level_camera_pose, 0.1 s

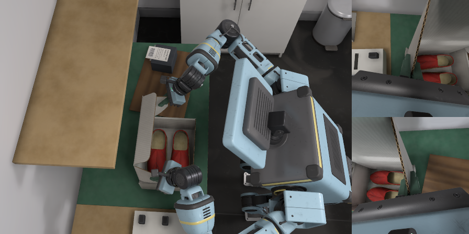R -105 1227 635, -64 76 -12, -19 -1 98, 3. L -126 1225 316, -62 76 19, 30 1 95, 3. Base. Camera 1465, -3 91 42, 100 4 0
R474807409436576488481499598003 L468806329438576519530501595003 B500500500

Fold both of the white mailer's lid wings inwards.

R474807405436577498496499600003 L469806332436576510515500599003
